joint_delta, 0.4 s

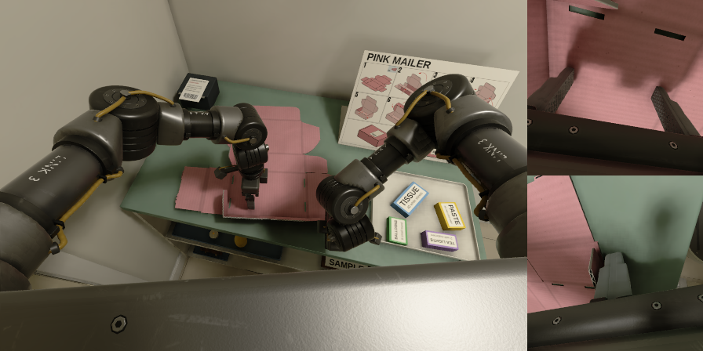R joints 71 16 -134 123 -67 -60 117, 336 -203 20, 35 -4 -94, -93 11 -35, 0. L joints 70 -3 -110 70 -66 -12 67, 468 8 15, 0 0 -100, 99 -12 0, 100. Torso joints 830. Base. Camera 111 -4 729, 50 -3 -87, -6 -100 0

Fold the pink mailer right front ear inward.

R507591597441573608280500 L485495489474520500481501 T499 B500500500
